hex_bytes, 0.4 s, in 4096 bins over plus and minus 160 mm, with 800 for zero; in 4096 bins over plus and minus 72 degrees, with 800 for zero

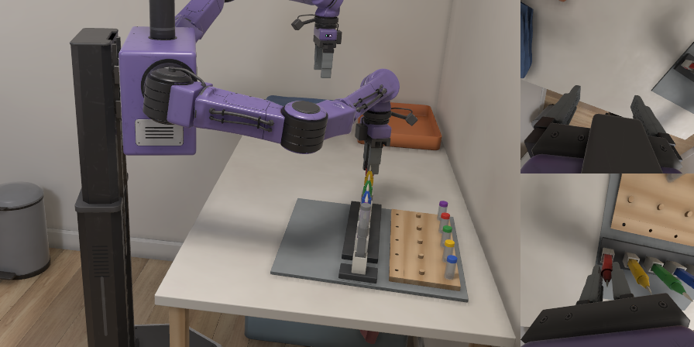R 304 575 1460, 0 100 0, 18 0 -98, 20. L 198 404 1794, 0 100 0, 11 0 -99, 94. Base. Camera 1506, 1 38 92, 100 -4 0

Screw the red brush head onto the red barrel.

8037FC7FE8017FFBC6FF8800800800800800800000800800800
